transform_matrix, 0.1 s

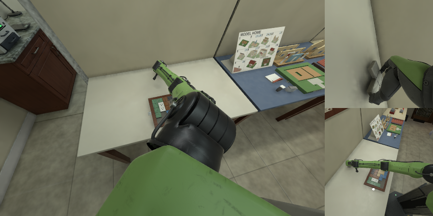R 470 -728 26, -26 -60 -76, 91 -40 0, 47, tips 15 4 125, 15 88 125, 6 44 68, -10 40 60. Base. Head -59 58. Camera 86 -61 649, 27 -46 -85, -86 -51 0
matrix: 0.309 0.915 -0.261 0.470 0.691 -0.404 -0.599 -0.728 -0.653 0.005 -0.757 0.026; gripper: 0.047; thumb: 0.015 0.004 0.125; index: 0.015 0.088 0.125; middle: 0.006 0.044 0.068; ring: -0.010 0.040 0.060
base: 0.000 0.000 0.000
head: -1.038 1.008

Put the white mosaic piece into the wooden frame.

matrix: 0.287 0.937 -0.198 0.467 0.652 -0.342 -0.677 -0.738 -0.702 0.065 -0.709 0.056; gripper: 0.032; thumb: 0.016 0.034 0.122; index: 0.017 0.058 0.122; middle: 0.006 0.044 0.066; ring: -0.010 0.041 0.058
